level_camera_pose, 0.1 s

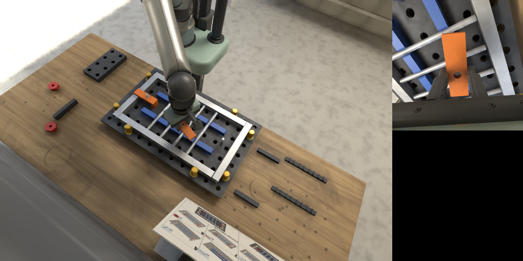R -1 679 402, 2 100 7, -79 6 -61, 30. Base. Camera 807, 6 87 49, 100 -7 0
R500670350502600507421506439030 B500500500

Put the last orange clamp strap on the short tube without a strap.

R513669348501600504429504430000
